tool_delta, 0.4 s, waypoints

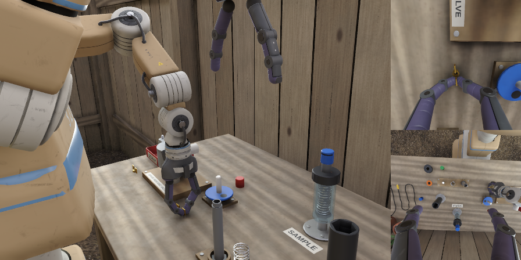R 65 80 513, 0 100 0, -49 0 87, 126, tips 0 -74 146, 0 74 147. L -58 459 731, 0 100 0, 85 0 53, 0, tips 0 9 145, 0 -6 146. Base. Camera 1296, -2 33 95, 100 6 0

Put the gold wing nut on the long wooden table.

R500500500i500500500 L500500499500500500505t500505501i500495500 B500500500
